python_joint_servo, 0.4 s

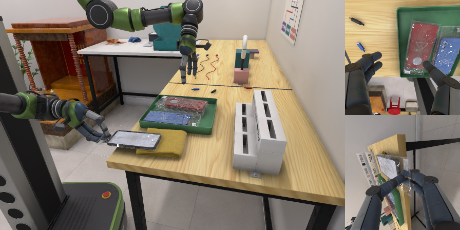R joints -76 -26 82 -94 -92 -57, 331 -142 825, 79 -19 -58, -56 14 -81, 0, tips 0 -4 142, 12 8 147, -12 8 147. L joints -3 26 71 40 -105 81, 598 122 925, 0 0 -100, -34 -94 0, 87, tips 0 53 145, 12 -52 147, -12 -52 147. Torso joints 730. Base. Camera 568 -723 1203, -4 88 -47, 100 2 -4
right.servo_j([-1.325, -0.446, 1.434, -1.640, -1.611, -0.990])
right.gripper.move(0.000)
right.move_thumb(0.000, -0.004, 0.142)
right.move_index(0.012, 0.008, 0.147)
right.move_middle(-0.012, 0.008, 0.147)
left.servo_j([-0.060, 0.447, 1.231, 0.691, -1.831, 1.417])
left.gripper.move(0.087)
left.move_thumb(0.000, 0.053, 0.145)
left.move_index(0.012, -0.052, 0.147)
left.move_middle(-0.012, -0.052, 0.147)
torso.move(0.730)
base.move(0.000, 0.000, 0.000)

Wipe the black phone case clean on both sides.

right.servo_j([-1.418, -0.363, 1.390, -1.583, -1.685, -1.033])
right.gripper.move(0.001)
right.move_thumb(0.000, 0.019, 0.128)
right.move_index(0.012, -0.017, 0.133)
right.move_middle(-0.012, -0.017, 0.133)
left.servo_j([-0.061, 0.447, 1.231, 0.691, -1.831, 1.417])
left.gripper.move(0.088)
